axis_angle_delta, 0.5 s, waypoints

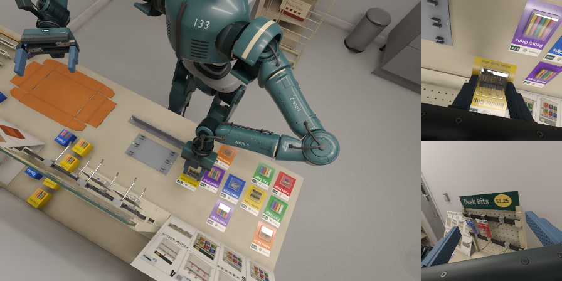R 483 -149 411, 65 76 1, 76 -65 1, 110. L 384 267 118, 43 11 -90, -24 97 1, 47. Base. Camera 542 391 878, -36 -19 -91, -63 77 9

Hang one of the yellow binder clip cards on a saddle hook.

right position: 0.0 0.0 0.0
left position: 10.2 -13.0 8.1; rotation: 0.23 -0.97 -0.03 34.1; gripper: 3.6
